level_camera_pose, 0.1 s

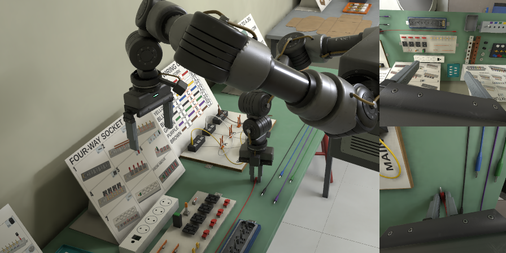R 182 985 1368, 0 100 0, 96 0 -28, 15. L -116 569 984, 0 100 0, -62 0 -78, 110. Base. Camera 998, -2 49 87, 100 5 0
R546746592500600500596500472015 L471642496500600500438500422110 B500500500

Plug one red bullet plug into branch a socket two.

R545746592500600500596500472000
